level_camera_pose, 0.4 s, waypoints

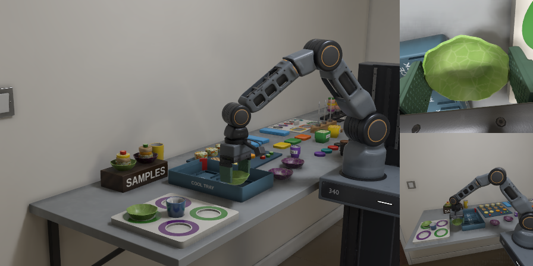R 112 506 1580, 0 100 -1, -62 0 -79, 85. Base. Camera 609, 0 23 97, 100 -1 0
R528626645500600499438500421085 B500500500

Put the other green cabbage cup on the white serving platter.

R527626643500600499438499421084
